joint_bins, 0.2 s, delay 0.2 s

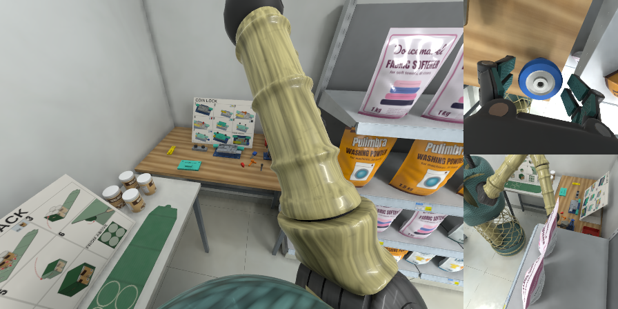R joints 134 4 -57 120 56 -44 -54, 453 -638 65, 0 0 -100, -67 -74 0, 94. Torso joints 620. Base. Head -30 38. Camera 125 -45 601, 68 -40 -62, -51 -86 0

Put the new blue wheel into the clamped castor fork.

128 128 128 128 128 128 128 132 128 128 128 128 128 128
